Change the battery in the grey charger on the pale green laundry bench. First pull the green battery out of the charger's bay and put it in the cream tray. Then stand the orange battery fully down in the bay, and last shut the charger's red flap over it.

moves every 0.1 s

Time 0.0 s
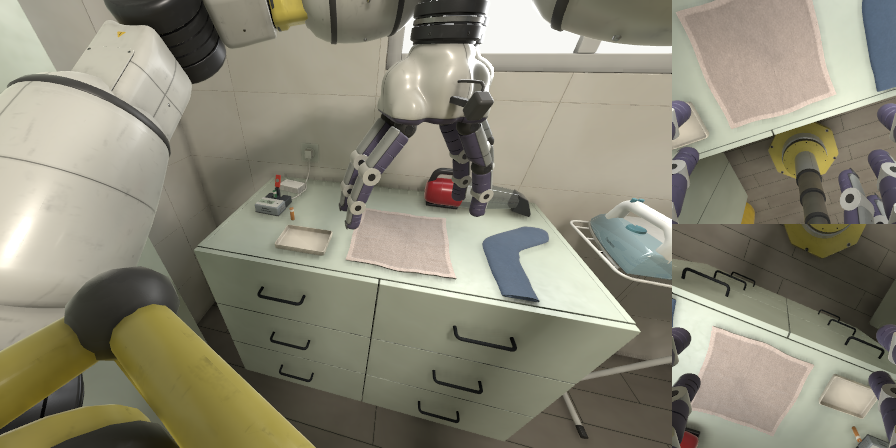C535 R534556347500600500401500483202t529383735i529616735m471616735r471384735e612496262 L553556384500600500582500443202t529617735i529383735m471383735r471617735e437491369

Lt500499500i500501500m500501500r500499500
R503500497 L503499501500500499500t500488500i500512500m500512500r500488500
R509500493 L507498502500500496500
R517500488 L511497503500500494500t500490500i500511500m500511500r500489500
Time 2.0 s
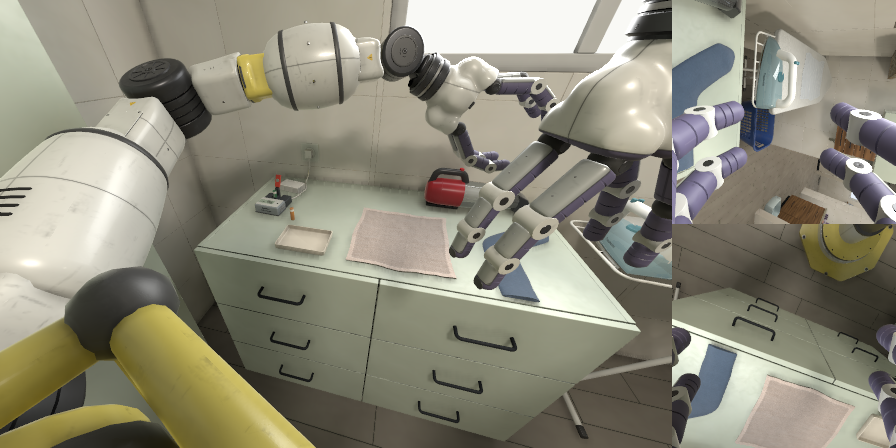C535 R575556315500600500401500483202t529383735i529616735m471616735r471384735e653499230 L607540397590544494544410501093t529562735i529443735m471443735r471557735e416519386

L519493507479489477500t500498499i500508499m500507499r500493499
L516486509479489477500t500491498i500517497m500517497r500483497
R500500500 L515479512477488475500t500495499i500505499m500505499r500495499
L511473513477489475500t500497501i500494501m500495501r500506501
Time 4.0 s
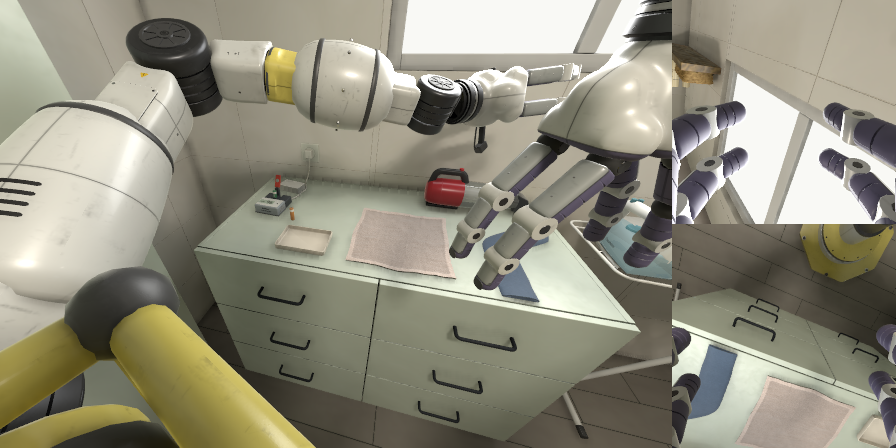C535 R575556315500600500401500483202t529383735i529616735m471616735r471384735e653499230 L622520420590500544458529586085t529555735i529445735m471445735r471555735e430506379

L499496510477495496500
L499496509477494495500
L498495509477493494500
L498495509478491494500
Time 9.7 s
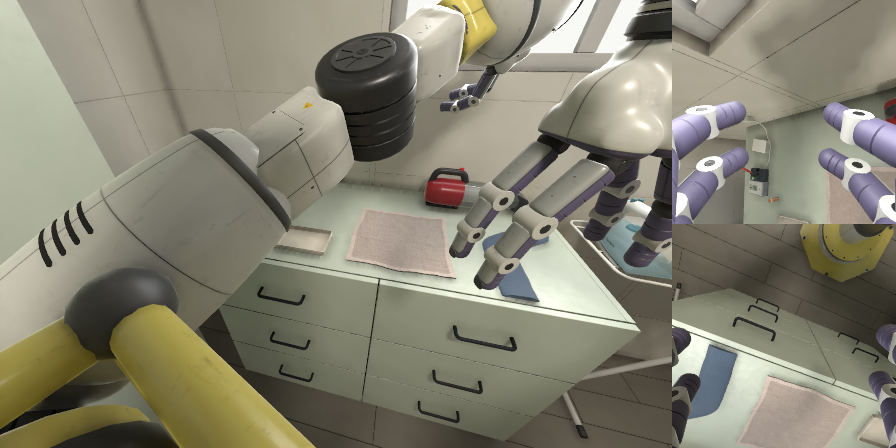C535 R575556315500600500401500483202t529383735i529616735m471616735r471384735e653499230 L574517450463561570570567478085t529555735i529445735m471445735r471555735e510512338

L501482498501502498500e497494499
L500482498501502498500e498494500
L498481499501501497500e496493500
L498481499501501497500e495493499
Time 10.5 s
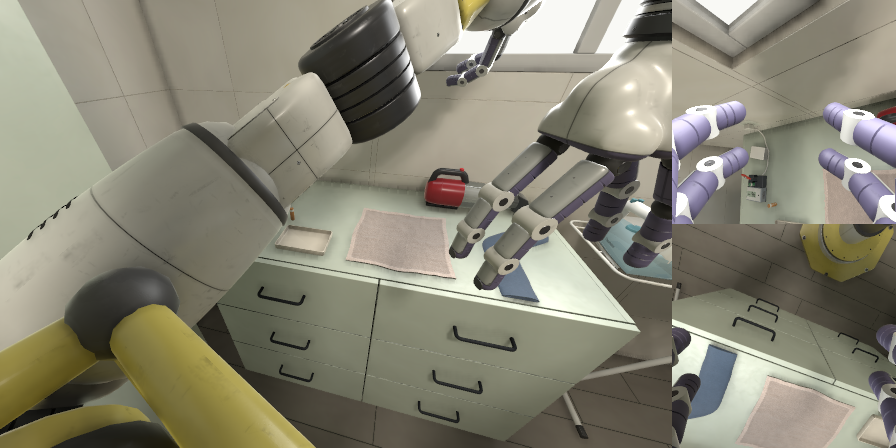C535 R575556315500600500401500483202t529383735i529616735m471616735r471384735e653499230 L573500449473563573576561476085t529555735i529445735m471445735r471555735e507506337

L494479500501501497500e495493500
L493478500501501497500e495493500
L492479500501501497500e494494501
L491479501501500497500e493493500
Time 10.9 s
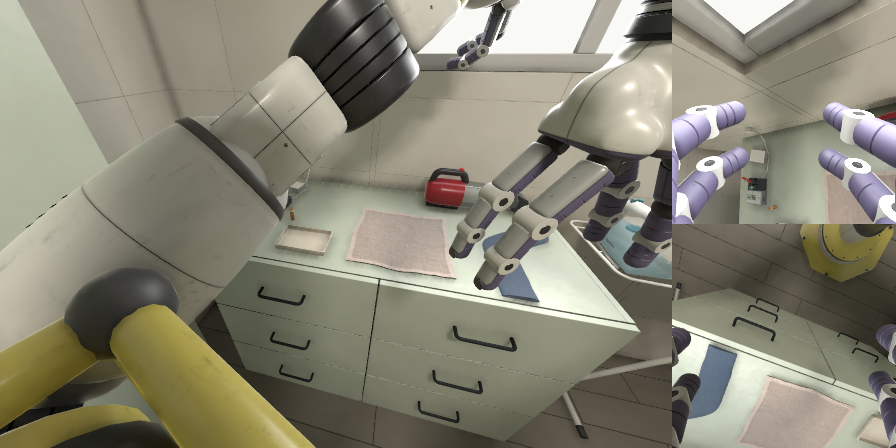C535 R575556315500600500401500483202t529383735i529616735m471616735r471384735e653499230 L570491449477564573578557475085t529555735i529445735m471445735r471555735e504502337

L490481501501500497500e495493501
L489480501501500497500e494494501
L488481502501500496500e495494502
L487481503500499496500e493493500
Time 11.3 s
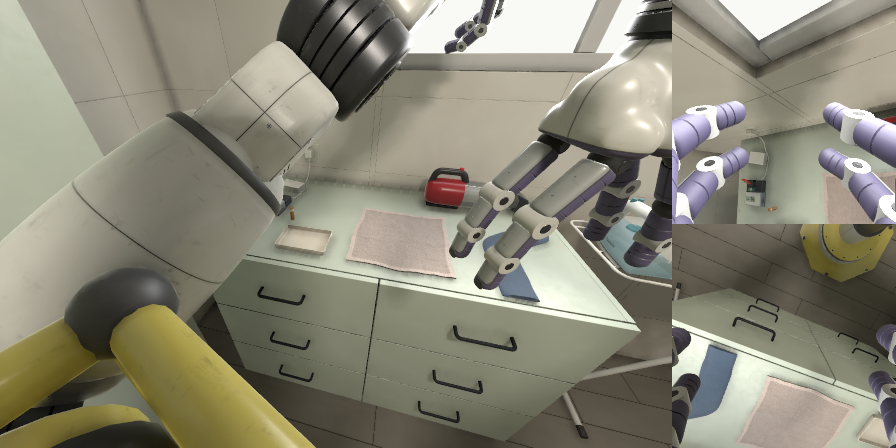C535 R575556315500600500401500483202t529383735i529616735m471616735r471384735e653499230 L565482449481565573581552474085t529555735i529445735m471445735r471555735e501498337

L485482503500499497500e494492501
L484482503500499497500e493493501
L484485504500499497500e493495501
L483486504499499497500e492494500
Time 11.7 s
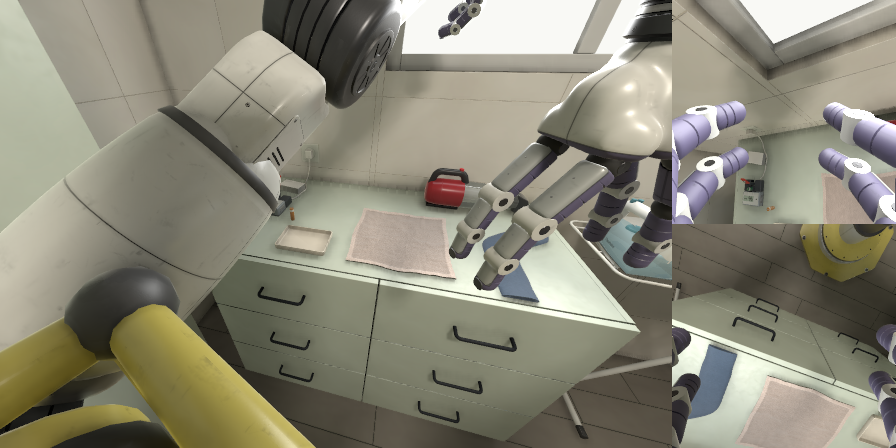C535 R575556315500600500401500483202t529383735i529616735m471616735r471384735e653499230 L559476450485567573584547474085t529555735i529445735m471445735r471555735e498495337

L482487504499499497500e493495501
L481486504499499497500e493495502
L481489505499499497500e493495502
L482491505499499498500e493494501
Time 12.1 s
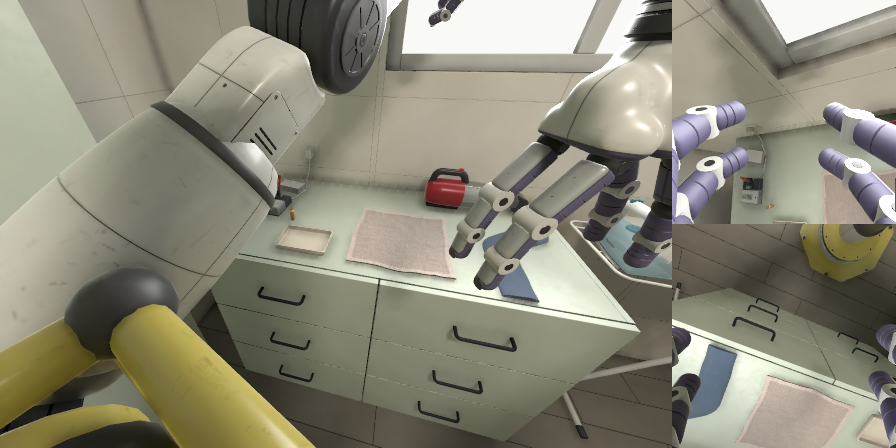C535 R575556315500600500401500483202t529383735i529616735m471616735r471384735e653499230 L552470452488570571587542473085t529555735i529445735m471445735r471555735e494492339

L481493505498499498500e493494501
L481493505498498498500e493495500
L481495505498498497500e494495502
L482498505498499498500e495496503
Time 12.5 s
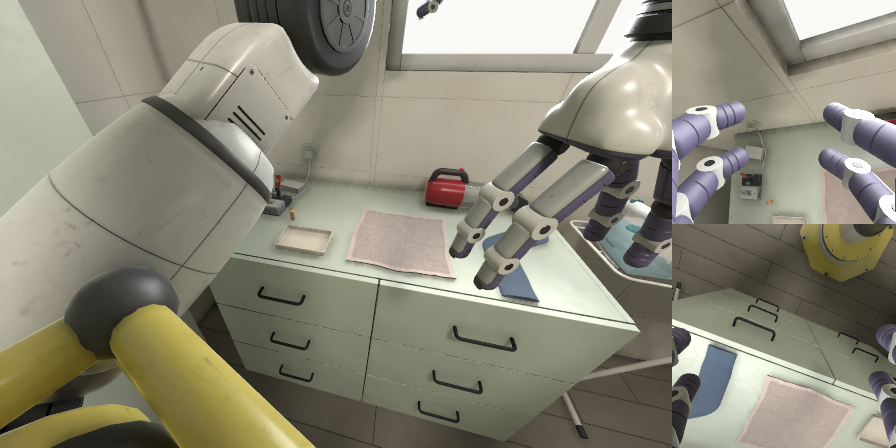C535 R575556315500600500401500483202t529383735i529616735m471616735r471384735e653499230 L543467455491573568589536473085t529555735i529445735m471445735r471555735e491489339

L482499506497499498500e493496502
L482500505497499499500e493494501
L482500504497499499500e493495501
L483502505497499499500e493496502
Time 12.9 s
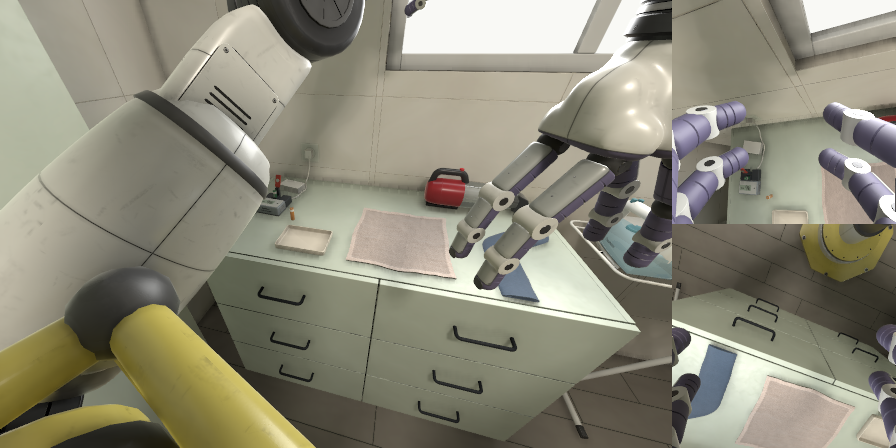C535 R575556315500600500401500483202t529383735i529616735m471616735r471384735e653499230 L535467457494577564591531471085t529555735i529445735m471445735r471555735e488487341

L484504506497499499500e493497502
L484506505496499499500e493497502
L485506503496499499500e494497502
L486506503496500499500e494497502
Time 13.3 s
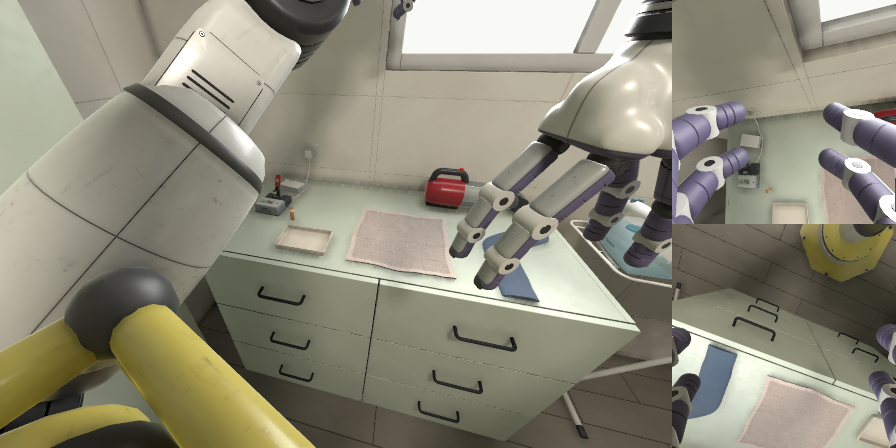C535 R575556315500600500401500483202t529383735i529616735m471616735r471384735e653499230 L529469459495580560591527470085t529555735i529445735m471445735r471555735e485486342

L487508503496500500500e494497502
L488509503496500500500e494497502
L490509502496500500500e494497502
L491510501495501500500e494498503
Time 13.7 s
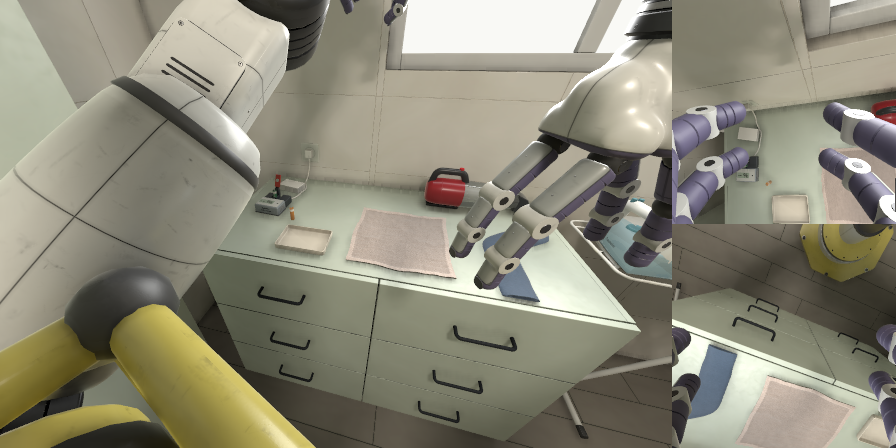C535 R575556315500600500401500483202t529383735i529616735m471616735r471384735e653499230 L523473460497584554592524468085t529555735i529445735m471445735r471555735e482485343

L492510501496501500500e496498504
L492511501496501500500e496498503
L493511501496501501500e494498502
L494510500496501501500e494497502
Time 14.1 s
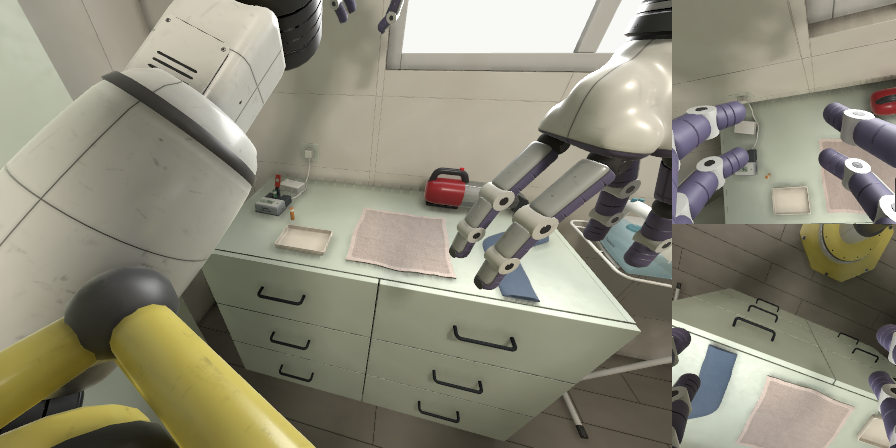C535 R575556315500600500401500483202t529383735i529616735m471616735r471384735e653499230 L520478460499588548591521464085t529555735i529445735m471445735r471555735e480485344

L495511499496502501500e496497502
L497511499496502500500e497498502
L498511499496502500500e496499503
L497510498496502501500e496499503
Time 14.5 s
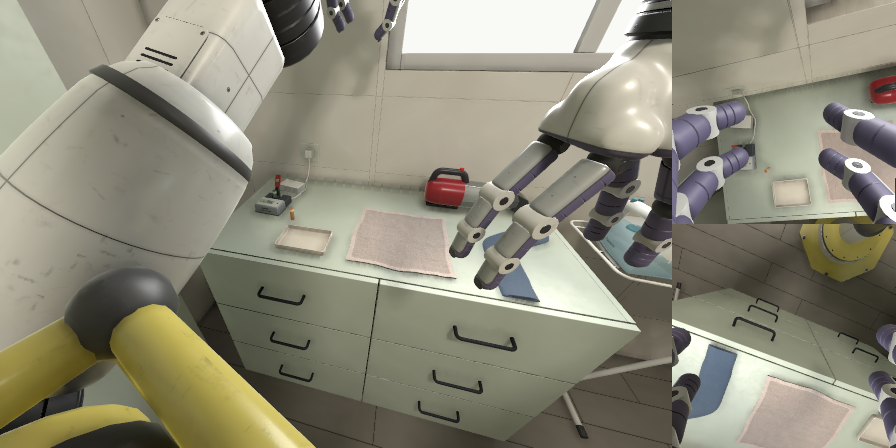C535 R575556315500600500401500483202t529383735i529616735m471616735r471384735e653499230 L518482460500590544590519461085t529555735i529445735m471445735r471555735e479484345

L498510498496502501500e496499503
L499510498496502501500e497499502
L500510497496503501500e497500502
L500509497497503501500e497500502
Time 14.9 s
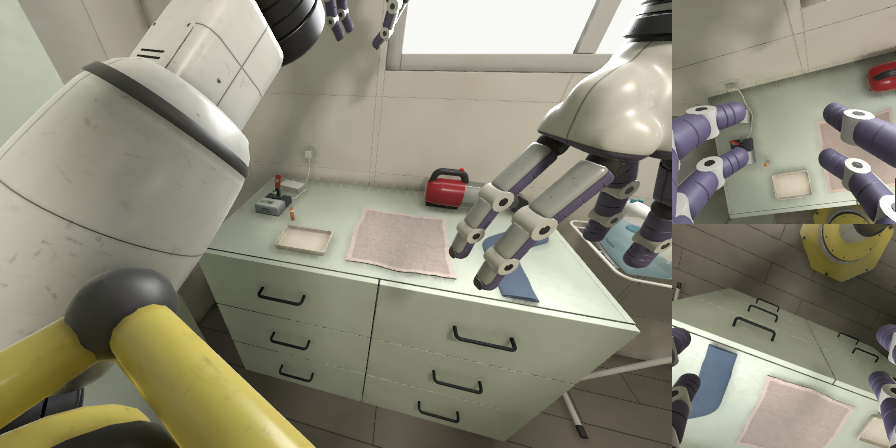C535 R575556315500600500401500483202t529383735i529616735m471616735r471384735e653499230 L518487459500592538588518456085t529555735i529445735m471445735r471555735e478484345

L501509497497502501500e497500502
L501509497497502501500e498500502
L502508497497503501500e498499501
L502507496497503501500e498500501
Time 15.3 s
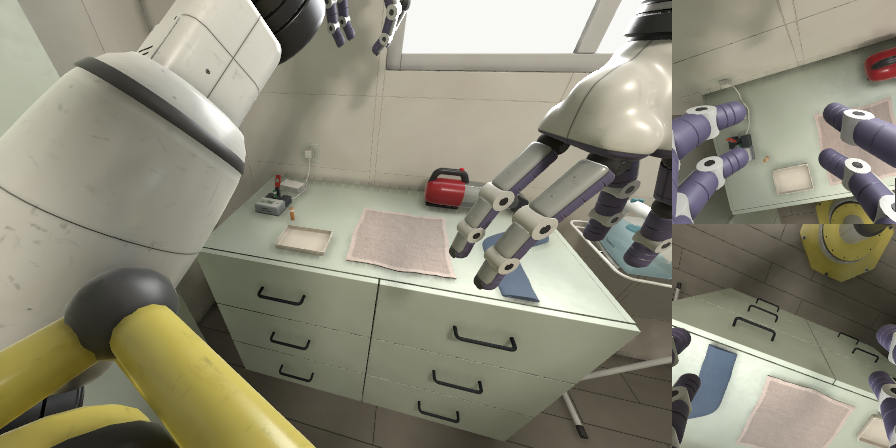C535 R575556315500600500401500483202t529383735i529616735m471616735r471384735e653499230 L518491458501594534586517451085t529555735i529445735m471445735r471555735e477484346

L502506496497503501500e497501501
L502506496498503501500e499499501
L503506496498502500500e500499500
L503505496498502500500e499500501
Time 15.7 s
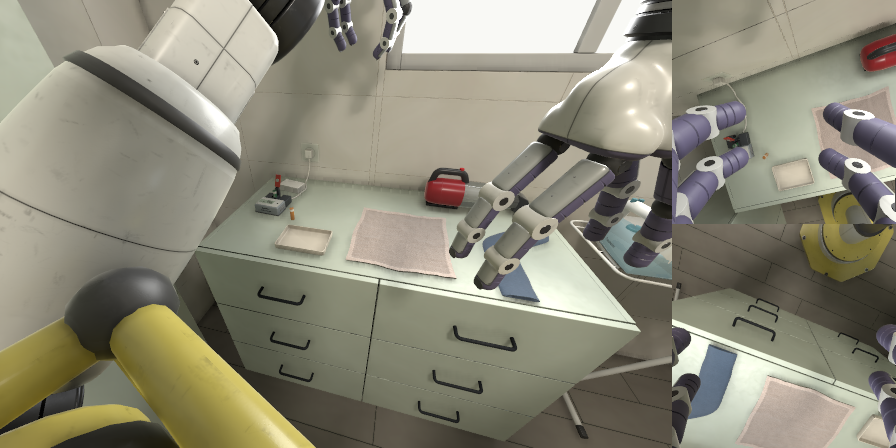C535 R575556315500600500401500483202t529383735i529616735m471616735r471384735e653499230 L519493456501595530583516447085t529555735i529445735m471445735r471555735e477484346

L503505497498503501500e499500501
L503505497498503501500e499500501
L503505496498503501500e499500501
L503504496e500499500
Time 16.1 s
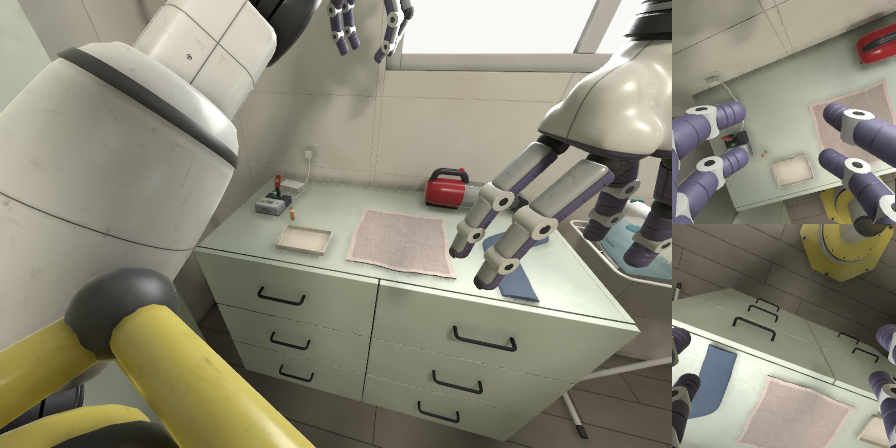C535 R575556315500600500401500483202t529383735i529616735m471616735r471384735e653499230 L521495455501596528581515444085t529555735i529445735m471445735r471555735e477484346

L503503497499502500500e500499500
L503502497499502500500e500499501
L502502497499502501500e499500501
L502502497499502501500e499500501
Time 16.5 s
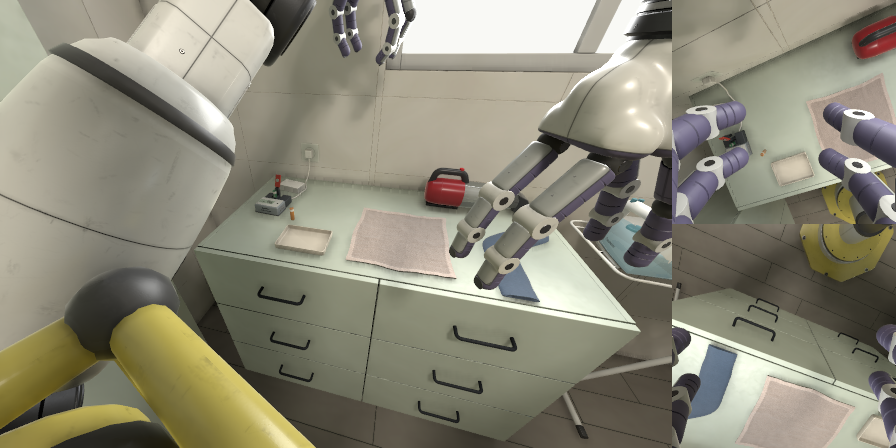C535 R575556315500600500401500483202t529383735i529616735m471616735r471384735e653499230 L522497453501596526579515441085t529555735i529445735m471445735r471555735e477484346

L502502497499502500500e500500501
L502502498499501500500e500500500
L502502498499501500500
hold
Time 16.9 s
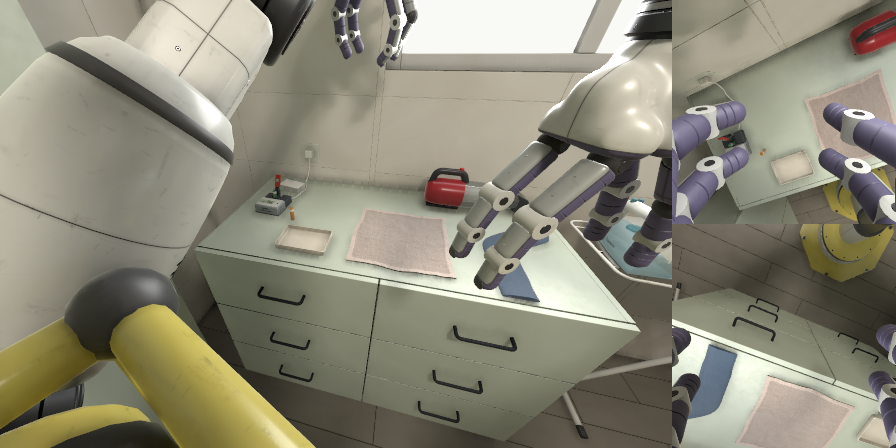C535 R575556315500600500401500483202t529383735i529616735m471616735r471384735e653499230 L523497452501597525578515439085t529555735i529445735m471445735r471555735e477484345

L500501499
L501501499500501500500
hold
hold
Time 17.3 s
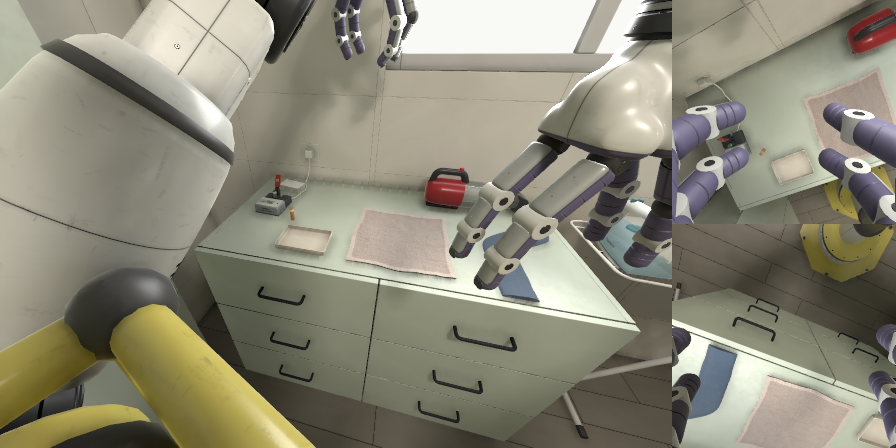C535 R575556315500600500401500483202t529383735i529616735m471616735r471384735e653499230 L523498451502597525577514438085t529555735i529445735m471445735r471555735e478483344

hold
L495506500499500501500
L490511500
L483518500498499500500
